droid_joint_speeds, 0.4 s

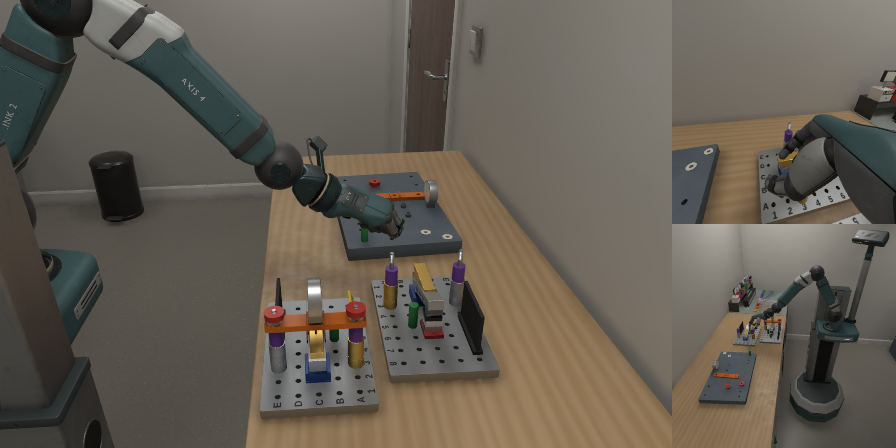R joints 84 24 116 -12 51, 158 -599 148, 51 -35 -79, -54 -84 2, 16, tips 15 25 124, 15 69 125, 6 43 74. Torso joints 620. Base. Camera -669 -475 596, 89 -4 -46, -6 -100 -2

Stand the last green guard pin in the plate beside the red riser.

[-0.13, 0.03, -0.18, 0.32, -0.34, 0.83, 0.000, 0.000, 0.000, 0.000, 0.000, 0.000, 0.000, 0.000, 0.000, 0.000, 0.000, 0.000, 0.000]
